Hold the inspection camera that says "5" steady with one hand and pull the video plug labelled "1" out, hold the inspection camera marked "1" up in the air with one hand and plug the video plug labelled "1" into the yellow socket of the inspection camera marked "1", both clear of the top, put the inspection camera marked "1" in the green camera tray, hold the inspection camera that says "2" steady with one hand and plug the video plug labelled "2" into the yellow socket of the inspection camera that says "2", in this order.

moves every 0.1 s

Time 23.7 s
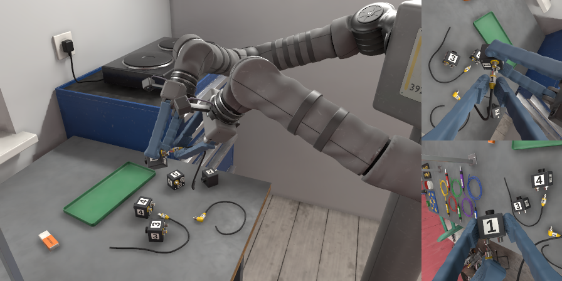C531 R468609409468573439519568571039e531588516 L482604409444576534489453587009e587578345

L494502500
L494502500
L495502500
L495501500
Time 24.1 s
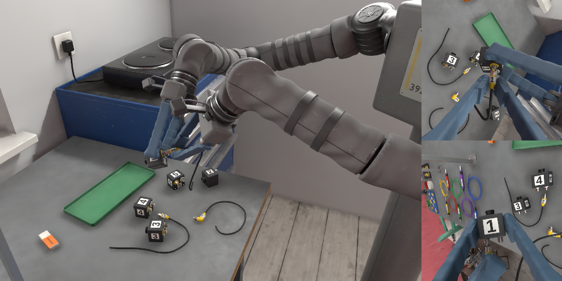C531 R468609409468573439519568571039e531588516 L481605410444576534489453587009e587578347

hold
hold
hold
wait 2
R502499500 L497501500
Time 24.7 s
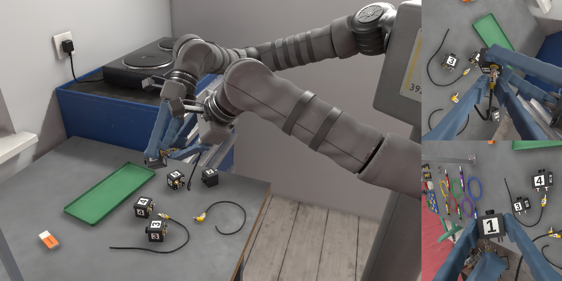C531 R468609409467573439519568571039e531588516 L480605410444576534489453587009e586578348

L494502500
R504499500 L492502500
R506498500 L491503499
R509498499 L491503499
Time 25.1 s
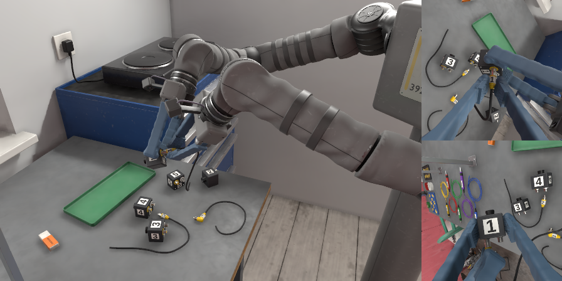C531 R468609409467573440519568571039e531588516 L478605410445576535489452587009e586577349

R510497499 L490503498
R510497499
R510497499 L492503498
hold
